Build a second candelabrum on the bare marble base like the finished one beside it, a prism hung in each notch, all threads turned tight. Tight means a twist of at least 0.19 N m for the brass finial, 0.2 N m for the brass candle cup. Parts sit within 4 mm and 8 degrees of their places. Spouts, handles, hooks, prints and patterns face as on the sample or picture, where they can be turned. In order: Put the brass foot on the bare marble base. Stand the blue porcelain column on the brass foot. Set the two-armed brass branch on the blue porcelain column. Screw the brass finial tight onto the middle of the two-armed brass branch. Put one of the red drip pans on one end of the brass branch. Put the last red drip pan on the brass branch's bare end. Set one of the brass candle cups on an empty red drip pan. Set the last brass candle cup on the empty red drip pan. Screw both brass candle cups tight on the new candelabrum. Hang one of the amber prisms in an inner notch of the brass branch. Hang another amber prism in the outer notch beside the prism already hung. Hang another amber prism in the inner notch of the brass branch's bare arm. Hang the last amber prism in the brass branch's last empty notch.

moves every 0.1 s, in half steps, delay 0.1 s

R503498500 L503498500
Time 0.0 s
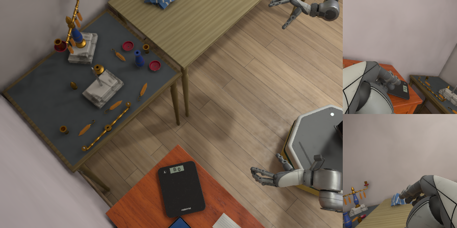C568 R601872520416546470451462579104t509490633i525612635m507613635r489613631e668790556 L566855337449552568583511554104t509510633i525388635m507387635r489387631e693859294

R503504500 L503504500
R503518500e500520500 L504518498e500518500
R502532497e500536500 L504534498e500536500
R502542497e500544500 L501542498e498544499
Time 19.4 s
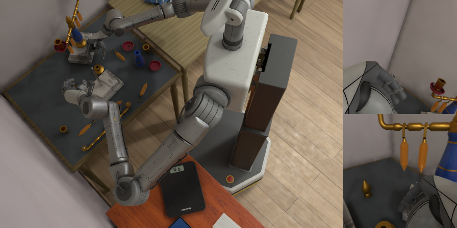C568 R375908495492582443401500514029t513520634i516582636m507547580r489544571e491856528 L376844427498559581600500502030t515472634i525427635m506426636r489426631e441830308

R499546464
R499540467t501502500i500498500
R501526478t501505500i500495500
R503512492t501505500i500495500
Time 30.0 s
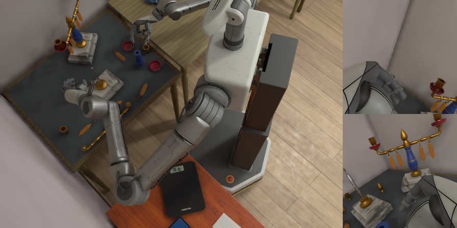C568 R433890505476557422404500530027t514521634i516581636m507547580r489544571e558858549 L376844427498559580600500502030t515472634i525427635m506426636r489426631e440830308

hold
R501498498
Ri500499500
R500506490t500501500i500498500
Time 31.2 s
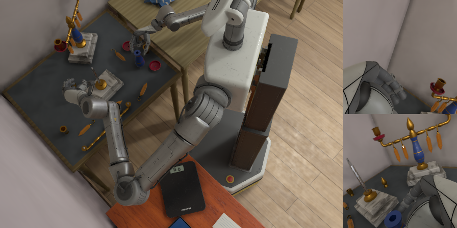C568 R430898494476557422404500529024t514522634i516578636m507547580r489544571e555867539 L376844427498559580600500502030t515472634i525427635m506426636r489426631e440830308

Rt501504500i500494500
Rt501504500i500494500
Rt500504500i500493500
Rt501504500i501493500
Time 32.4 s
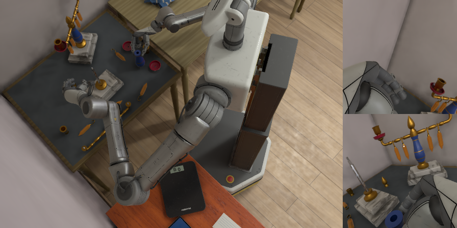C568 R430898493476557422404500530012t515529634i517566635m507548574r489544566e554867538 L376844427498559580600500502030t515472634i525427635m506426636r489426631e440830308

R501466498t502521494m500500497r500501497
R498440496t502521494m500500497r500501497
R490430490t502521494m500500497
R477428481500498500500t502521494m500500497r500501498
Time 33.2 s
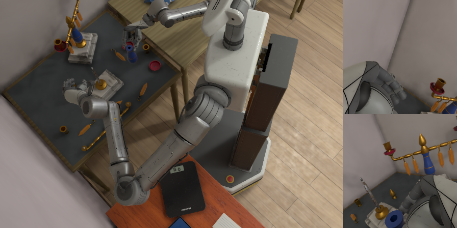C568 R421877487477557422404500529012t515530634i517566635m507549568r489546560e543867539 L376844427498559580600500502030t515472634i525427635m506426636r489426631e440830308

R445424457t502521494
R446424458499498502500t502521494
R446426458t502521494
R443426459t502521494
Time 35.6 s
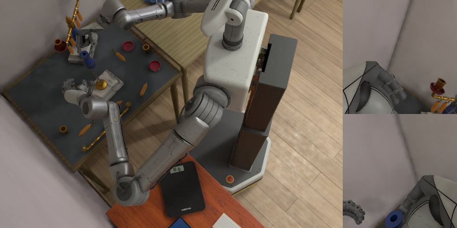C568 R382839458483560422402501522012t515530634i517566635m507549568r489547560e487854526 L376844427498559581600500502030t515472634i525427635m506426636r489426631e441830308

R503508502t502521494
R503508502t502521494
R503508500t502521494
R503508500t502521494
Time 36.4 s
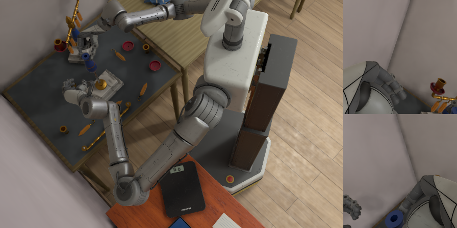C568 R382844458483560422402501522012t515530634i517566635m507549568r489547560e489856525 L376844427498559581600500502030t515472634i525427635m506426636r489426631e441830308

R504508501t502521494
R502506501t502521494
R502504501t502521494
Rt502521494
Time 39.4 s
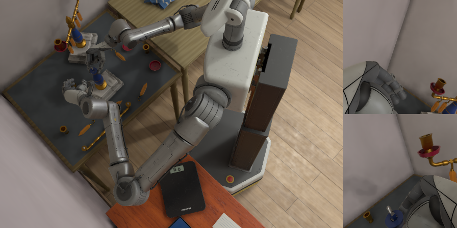C568 R383876458483559421402501522012t515530634i517567635m507549568r489547560e499866520 L376844427498559581600500502030t515472634i525427635m506426636r489426631e441830308

R503498502t500503499i500497499 L492518514491510506500t499506500i500494501m500495500r500494500
Rt500499500i500501500 L482532524484518508500i500495500m500495500
R503498502 L475544531480522510500i500497500
R504498501t500499500 L473548534479524512500
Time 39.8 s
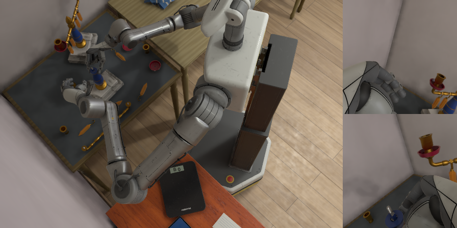C568 R383876458483560422402501522014t515529634i516568636m507549568r489547560e499866520 L373848429502564577600503495039t514477634i525422636m506422636r489421631e438829310

Ri500500499 L474548536478526514500
Rt500497500i500503500 L475548534478526514500
R504498501t499494500i500510500m500498503r500498504 L475548534478524514500
R507494507t499492500i500512500m500499504r500497507 L474548536478524514500
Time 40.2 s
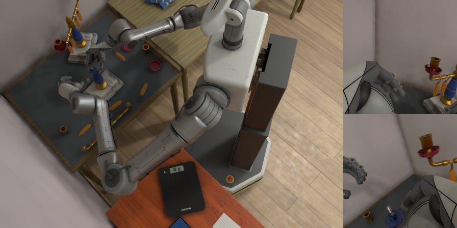C568 R383876458483560422402501522016t515527634i516570635m507549568r489547560e499866520 L367860436509576565596510475041t514478634i525421635m506421636r489420631e430824319

R513486534t499495500i500508500m499500506r500497507 L474548536478526514500e456466557
R514480562t500499500i500502500m499500507r500499506 L474548536478526514500
R508486580m499500506 L474548536476524512500
R501494580502502501500m500499505r500500503 L476548537476524512500
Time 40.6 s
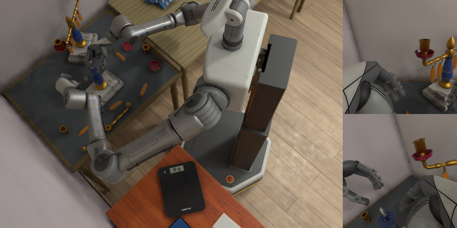C568 R384874465483560422403501522028t514520634i516581636m507548575r489544568e501865525 L361872443512586549588513455041t514478634i525421635m506421636r489420631e421818330

R497504569m500500502 L477548535478524514500
R495506551499502502500m500500502 L475548534478524514500
R497502525 L475550534478526514500
L475548534478526514500
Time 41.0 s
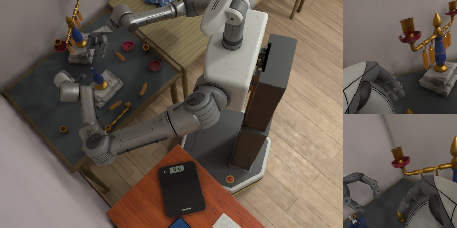C568 R383875480481560422403500523026t514521634i516580636m507547579r489544571e504861533 L355883450512594532577511437041t514478634i525421635m506421636r489420631e414812346

R503498500 L475548534477524515500e483472611
L478544531478522514500e492484610
L484534525483518513500e499504586
L490526520489514509500
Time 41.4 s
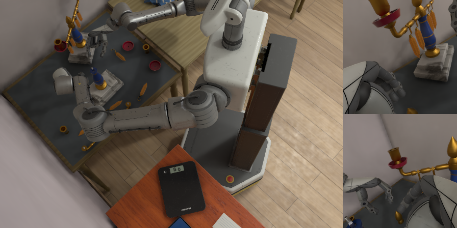C568 R383875481481559422403500524026t514521634i517580636m507547580r489544571e504860533 L349894457507599514563507423041t514478634i525421635m506421636r489420631e410807367

L491522516488512506500
L491522516488512506500
L491526516489514509500
L492524514490512507500
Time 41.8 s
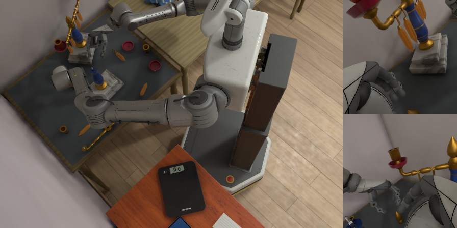C568 R383875481481559422403500524026t514521634i517580636m507547580r489544571e504860534 L346900461503600505554503416041t514478634i525421635m506421636r489420631e412811379

L500512507492506504500
hold
hold
hold
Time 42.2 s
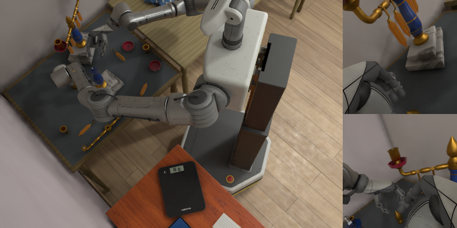C568 R383875481481559422403500524026t514521634i517580636m507547580r489544571e504860534 L344904463500600499549499413041t514478634i525421635m506421636r489420631e414815386

L504498498
hold
R500500497
hold
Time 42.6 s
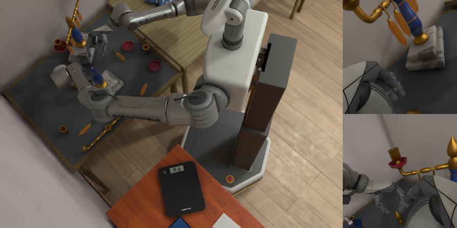C568 R383875481481559422403500524026t514521634i517580636m507547580r489544571e504860534 L344904463500600500550499413041t514478634i525421635m506421636r489420631e414815387

R501498496
hold
hold
L506522495502500501500t500499500i500501500m500501500r500501500
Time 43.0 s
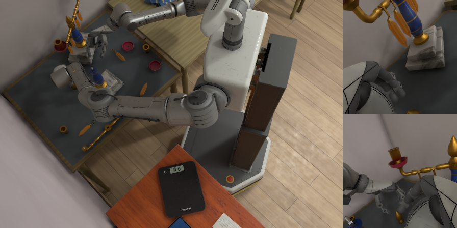C568 R383875480481559422403500524026t514521634i517580636m507547580r489544571e504861533 L344904463500600500550500413041t514478634i525421635m506421636r489420631e414815387

L507548493
L507558493
L505548496t500498500i500502500m500502500r500502500
L507530497t501495500i500505500m500505500r500505500
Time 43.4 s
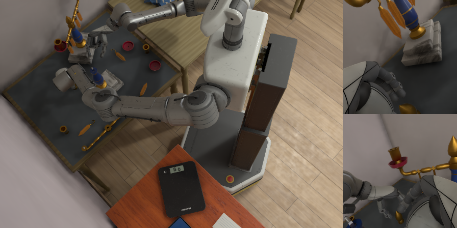C568 R383875480481559422403500524026t514521634i517580636m507547580r489544571e504861533 L344914462500600500549500413039t514477634i525422635m506422636r489421631e420825394

L510510497t501495500i500505500m500505500r500505500
L508496496t501495500i500505500m500506500r500505500
Lt501496500i500505500m500506500r500505500
Lt501496500i500505500m500506500r500505500
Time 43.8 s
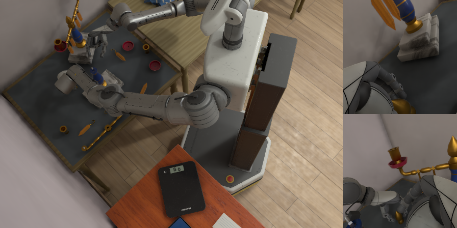C568 R383875480481559422403500524026t514521634i517580636m507547580r489544571e504861533 L344918462500600500549500413027t515472634i525428635m506428636r489427631e421827396

Lt500499500i500501500m500501500r500505500
Lt501493498i500503499m500501499r500505500
Lt501487496i499505498m500503498
R519506491503500500500t500499500i500501500 L505478496t501484496i499508498m500505498
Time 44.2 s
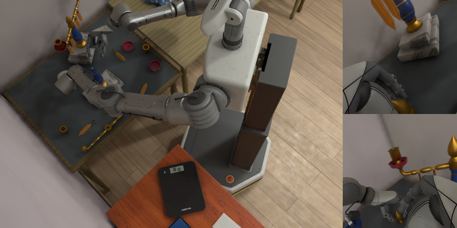C568 R383875480481559422403500524026t514521634i517580636m507547580r489544571e504861533 L344917462500600500549500413025t515471634i525430636m506430636r489433631e421827396

R546520481504498501500 L505448496t501486496e471454459
R570534472506498499500 L509432491502498501500t501486496i499510497m500506498r500501500
R583540464506498499500 L515440486500494500500t501486496
R585544458507496497500 L516450485500490500500t501486496
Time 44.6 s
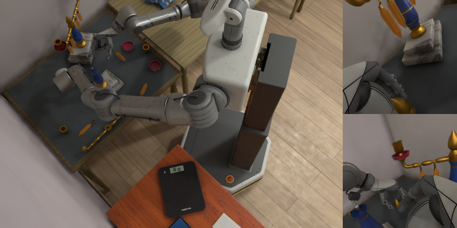C568 R391880477482562423403500523027t514521634i517581636m507547580r489544571e511865533 L344910462499600500550501413023t515469634i525429636m506430636r489435631e415818388

R578548453508496499500 L516456485501490498500t501486496
R562550439508496499500 L516458482501488498500t501485496
R542550422507496497500 L518456479501484498500t501485496e488456462
R519548412507496497500 L523454475501482498500t501485496e489460457
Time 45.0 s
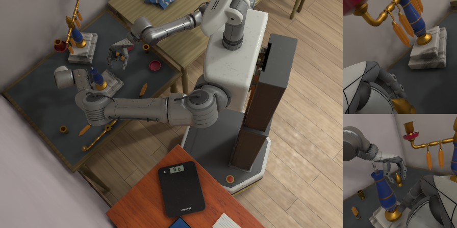C568 R408890467484566427402499521028t514520634i517581636m507547580r489544571e524873526 L347900459499600500556500417023t515469634i525430635m507430635r489435631e411806379

R498542407506496499500 L524454473501482498500t501485496
R481538404506496499500 L527444470500478500500t501485496
R469534406506498499500 L533426462500470500500t501485496
R464530407506498499500e445506430 L536412454501464498500t501485496
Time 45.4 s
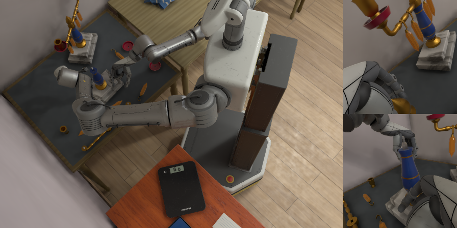C568 R408900448487569429402500518028t514520634i517581636m507547580r489544571e522880511 L351890453499600500568500427023t515469634i525430635m507430635r489435631e409800366

R461528407506498499500e436492449 L538408451501464498500t501485496
R460528412506498499500e436488446 L538408454498464499500t501485496
R461528415506500499500e445492430 L537408455498464499500t501485496
R465524423504500501500 L537410455500464497500t501485496
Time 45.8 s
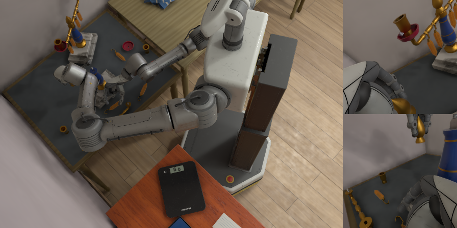C568 R400907428489572432401500516028t514520634i517581636m507547580r489544571e510880498 L358871443499600501585502447023t515469634i525430635m507430635r489435631e410790350

R473518436504500501500 L538410454498464496500t501485496e511436468
R483512458 L540408455497464498500t501485496e511438478
R493504485 L539408457497464498500t501485496e514438478
L535418461497466498500t501485496
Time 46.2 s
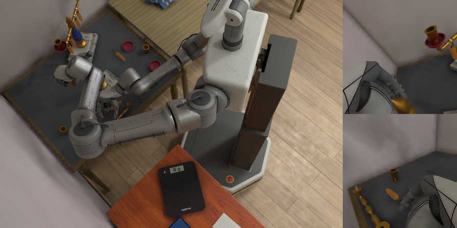C568 R393912414490574434401500516028t514520634i517581636m507547580r489544571e502878485 L366852433499600501596501472023t515469634i525430635m507430635r489435631e413778341

L530434470497472498500t501485496
L520458480497482498500t501485496
L510480490t501485496
Lt501485496
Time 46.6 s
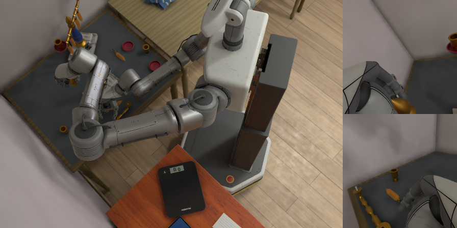C568 R393912414489574434401500516028t514520634i517581636m507547580r489544571e502878484 L372838426499600501600501492023t515469634i525430635m507430635r489435631e416769337

Lt501485496
Lt501485496
Lt501485496
L503498502500500500500t501485496
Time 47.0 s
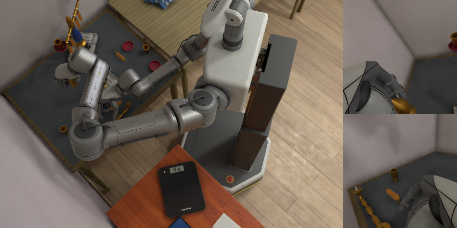C568 R393912414489574434401500516028t514520634i517581636m507547580r489544571e502878484 L372837426500600500600500493023t515469634i525430635m507430635r489435631e416768337

R503496502 Lt501485496
Lt501485496
R503498502 Lt501485496
Lt501485496
Lt501485496
R503500500t500501500i500499500 Lt501485496
R501510488 Lt501485496
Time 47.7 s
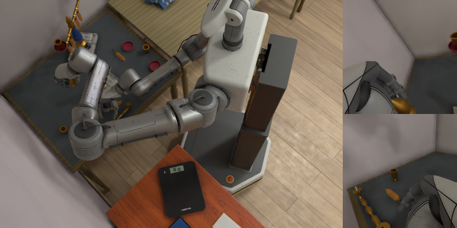C568 R393912414489574434401500516028t514520634i517581636m507547580r489544571e502878484 L372837426500600500600500493023t515469634i525430635m507430635r489435631e416768337

R499522477 Lt501485496
R498530472500498500500e486492482 L503496500t501485496
R500530473e480488493 Lt501485496
R500526476e478488496 Lt501485496
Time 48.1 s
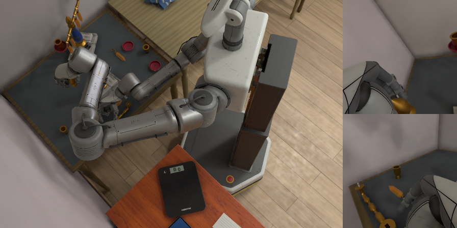C568 R393917410490574434401500515026t514521634i517581636m507547580r489544571e501878481 L372837426500600500600500493023t515469634i525430635m507430635r489435631e416768337

R501524478t500501500i499498500e479488495 Lt501485497
R501514486t501504500i500495500e481490499 Lt501486497
R502506494i500494500e486492502 Lt501485496
Rt501504500i500494500e490496503 Lt501485496
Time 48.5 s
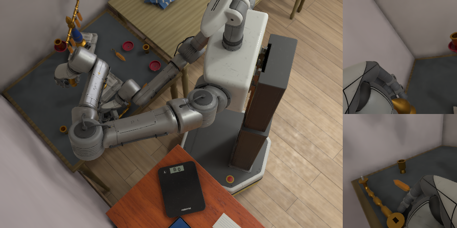C568 R392922405490574434401500515023t514523634i516578636m507547580r489544571e497876481 L372837426500600500600500493023t515469634i525430635m507430635r489435631e416768337

R502500501t501504500i500494500 Lt501485496
Ri500499499 Lt501485496
Rt501504500 Lt501485496
Rt501504500 Lt501485496
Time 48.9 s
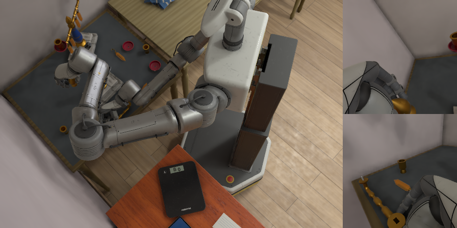C568 R392922405490574434401500515019t514526634i517574636m507547580r489544571e497876481 L372837426500600500600500493023t515469634i525430635m507430635r489435631e416768337

Rt501510498i501489498m500500499r500500499 Lt501485496
Rt502521494i503477494m500500496r500500497 Lt501485496
Rt503530489i505469489 Lt501485496
Rt502529490i504471489m500500497r500500497 Lt501485496
Rt503530489i501471488m500500497r500500497 Lt501485496
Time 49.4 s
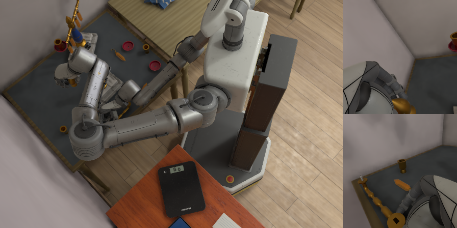C568 R392922405490574434401500515015t515529634i520571635m507547577r489544569e497876481 L372837426500600500600500493023t515469634i525430635m507430635r489435631e416768337

Rt503525492i499473490m500500497r500500497 Lt501485496
R503494502t503529490i505471489m500500497r500500497 Lt501485496
R503470502t503530489m500500497r500501497 Lt501485496
R500440503t502523493i504478493m500500497r500501497 Lt501485496
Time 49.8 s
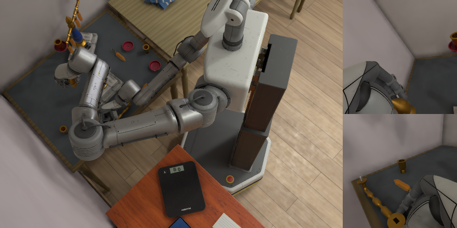C568 R392922405490574434401500515015t515528634i516571635m507547573r489544565e497876481 L372837426500600500600500493023t515469634i525430635m507430635r489435631e416768337

R496420512t502524492i504476492m500500497r500501497 Lt500485496
R494414525t503527491i505473490m500501497e477482542 Lt500485496
R490412537t503530489i505470488r500501498e470476555 Lt500485496
R485410548t503530489r500502499e467470560 Lt500485496
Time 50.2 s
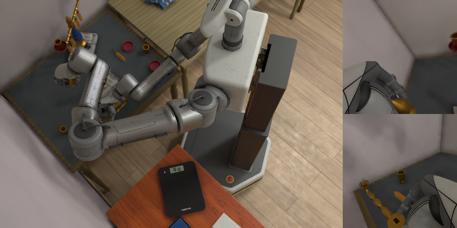C568 R391908407490574434401500515015t515529634i516572635m507547569r489545561e495874487 L372837426500600500600500493023t515469634i525430635m507430635r489435631e416768337

R482408556t503529490m500501499 Lt500485496
R482406556t503529490 Lt500485496
R483408557500498500500t503529490 Lt500485496
R483410557t502529489 Lt500485496
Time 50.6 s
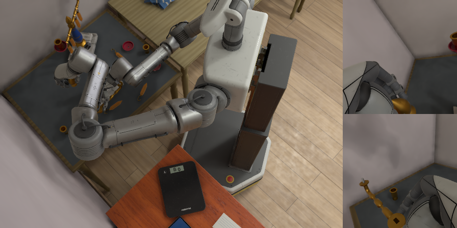C568 R387889418490574434401500515015t515529634i516571635m507549568r489547560e489868499 L372837426500600500600500493023t515469634i525430635m507430635r489435631e416768337

R484412560t503529489e468452558 Lt500485496
R486414564t503529489e471450560 Lt500485496
R489422573500498500500t502529490e480452562 Lt500485496
R493432581t502529490e490454565 Lt500485496
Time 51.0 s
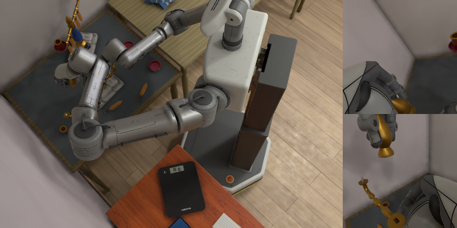C568 R383871431490575434401500515015t515529634i516571635m507549568r489547560e483859511 L372837426500600500600500493023t515469634i525430635m507430635r489435631e416768337

R500452589t502529490e505462568 Lt500485496
R506472594t502529490e518470567 Lt500485496
R508486585499498502500t502529490 Lt500485496
R507494565t502529490 Lt500485496
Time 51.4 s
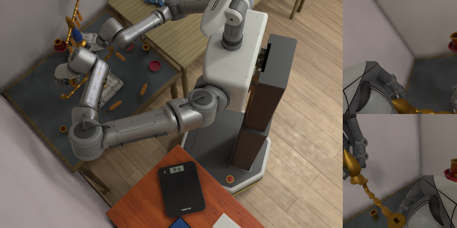C568 R382861449491575434401500514015t515529634i516571635m507549568r489547560e484851526 L372837426500600500600500493023t515469634i525430635m507430635r489435631e416768337

R506496536t502529490 Lt500485496
Rt502529490 Lt500485496
Rt502529490 Lt500485496
Rt502529490 Lt500485496
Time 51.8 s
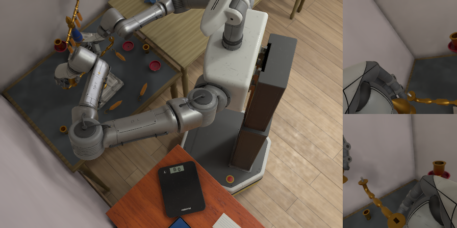C568 R383861458491574433401500513015t515529634i516571635m507549568r489547560e487849532 L372837426500600500600500493023t515469634i525430635m507430635r489435631e416768337

Rt502529490 Lt500485496
Rt502529490 Lt500485496
Rt502529490 Lt500485496
R503498500t502529490 Lt500485496
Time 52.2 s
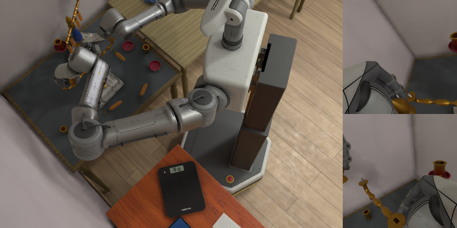C568 R383861458491574434401500513015t515529634i516571635m507549568r489547560e487849531 L372837426500600500600500493023t515469634i525430635m507430635r489435631e416768337

Rt502529490 Lt500485496
Rt502529490 Lt500485496
Rt502529490 Lt500485496
Rt502529490i505470488 Lt500485496
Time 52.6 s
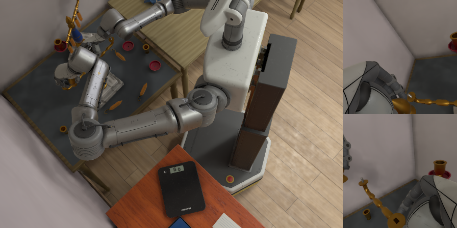C568 R382861458491574434401500513015t515529634i516571635m507549568r489547560e487850531 L372837426500600500600500493023t515469634i525430635m507430635r489435631e416768337

R504498501497500500500t501529490 Lt500485496
R506502502493502503500t501529490 Lt500485496
R506506502t501529490 Lt500485496
R504506501496500502500t501529490 Lt500485496
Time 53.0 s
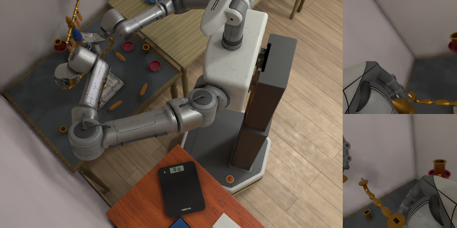C568 R383862458490573432401500514015t515529634i516571635m507549568r489547560e488851531 L372837426500600500600500493023t515469634i525430635m507430635r489435631e416768337

R503506500t501529490 Lt500485496
R503508500t501529490 Lt500485496
R503508500t501529490 Lt500485496
R503506502t501529490 Lt500485496
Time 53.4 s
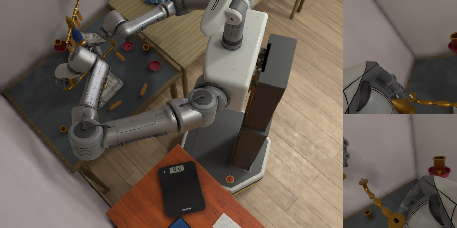C568 R383864458490571431401499514015t515529634i516571635m507549568r489547560e490852531 L372837426500600500600500493023t515469634i525430635m507430635r489435631e416768337

R503506502t501529490 Lt500485496
R504506501t501529490 Lt500485496
R503506500t501529490 Lt500485496
R503506500t501529490 Lt500485496
